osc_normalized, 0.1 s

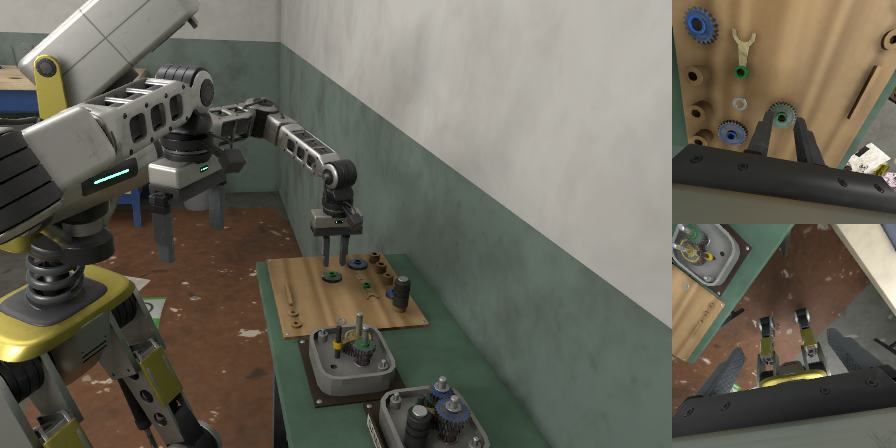R 289 -37 288, 0 0 -100, 0 -100 0, 110. L 345 406 56, 0 0 -100, -82 -57 0, 28. Base. Camera 719 -609 621, -32 86 -40, 93 37 5

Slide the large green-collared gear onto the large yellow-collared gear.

[0.000, 0.000, 0.000, 0.000, 0.000, 0.000, -1.00, -0.010, 0.018, -0.029, 0.000, 0.000, 0.000, 0.48, 0.000, 0.000, 0.000]
